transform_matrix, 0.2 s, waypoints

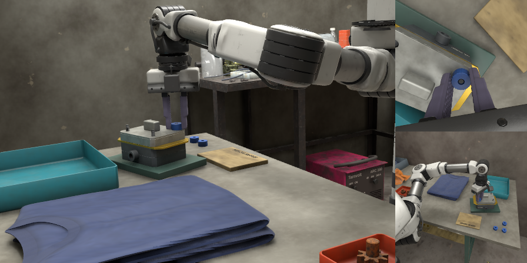R 684 -64 99, 0 -1 -100, -99 13 -1, 23. Base. Camera 697 1056 328, -5 -97 -22, -100 6 -6
matrix: -0.133 -0.991 0.004 0.684 -0.991 0.133 -0.013 -0.064 0.012 -0.006 -1.000 0.099; gripper: 0.023
base: 0.000 0.000 0.000

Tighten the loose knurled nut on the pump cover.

matrix: -0.867 -0.499 0.006 0.683 -0.499 0.867 -0.007 -0.062 -0.002 -0.009 -1.000 0.099; gripper: 0.000
